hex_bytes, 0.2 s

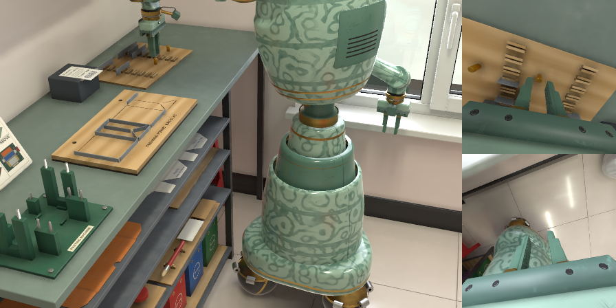R 568 1103 1965, -1 100 0, 92 1 -40, 30. L -278 795 1995, 0 100 0, -32 0 -95, 24. Base. Camera 1652, -1 52 85, 100 2 0

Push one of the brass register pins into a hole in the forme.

800800800800800800B9E803802805800800800C83800800800
